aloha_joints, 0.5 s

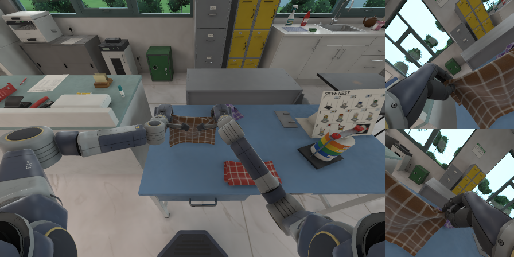R joints 27 32 -55 97 -11 -58 39, 623 -115 1052, 50 0 -87, 87 1 50, 0, tips 20 51 120, 32 59 126, 5 55 124, -13 51 122, -28 53 109. L joints 36 78 -106 97 4 -61 94, 623 114 1053, 50 0 -87, -87 0 -50, 0, tips 19 -47 122, 23 -59 127, 5 -50 124, -12 -48 122, -28 -50 110. Torso joints 681. Base. Head 0 48. Camera 113 0 1541, 67 0 -75, 0 -100 0
[0.630, 1.364, -1.851, 1.686, 0.076, -1.061, 1.638, 0.00, 0.019, -0.047, 0.122, 0.023, -0.059, 0.127, 0.005, -0.050, 0.124, -0.012, -0.048, 0.122, -0.028, -0.050, 0.110, 0.476, 0.557, -0.962, 1.685, -0.190, -1.005, 0.672, 0.00, 0.020, 0.051, 0.120, 0.032, 0.059, 0.126, 0.005, 0.055, 0.124, -0.013, 0.051, 0.122, -0.028, 0.053, 0.109, 0.681, 0.000, 0.000, 0.000, 0.001, 0.839]

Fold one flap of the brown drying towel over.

[0.603, 1.321, -1.866, 1.597, 0.002, -1.012, 1.672, 0.00, 0.020, -0.075, 0.104, 0.020, -0.033, 0.115, 0.005, -0.044, 0.120, -0.012, -0.049, 0.122, -0.028, -0.050, 0.110, 0.463, 0.552, -0.957, 1.597, -0.240, -0.896, 0.721, 0.00, 0.021, 0.075, 0.105, 0.019, 0.037, 0.116, 0.005, 0.047, 0.121, -0.013, 0.051, 0.122, -0.028, 0.053, 0.109, 0.681, 0.000, 0.000, 0.000, 0.001, 0.839]
